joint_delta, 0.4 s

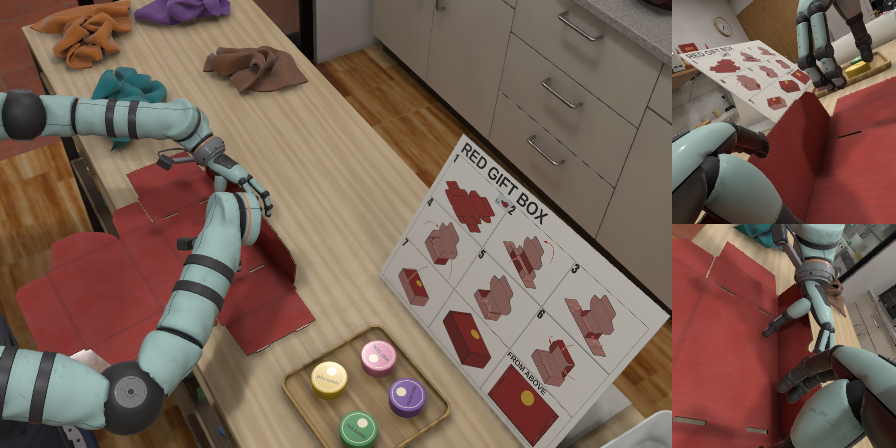R joints 64 43 -41 83 103 -82 3, 578 -122 931, -1 -2 -100, 47 88 -2, 53, tips 13 6 104, 18 72 105, 4 72 106. L joints 68 25 -48 48 125 -53 -29, 637 1 880, -6 -48 -88, -58 73 -36, 81, tips 17 9 104, 17 -81 106, 4 -90 105. Torso joints 234. Base. Camera 306 -921 1897, 34 59 -74, 87 -50 0

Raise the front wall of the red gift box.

R547524476465450486661499t500500500i500500501m500500500 L483490514492504507463499t488505497i500505502m500500500 T499 B500500500
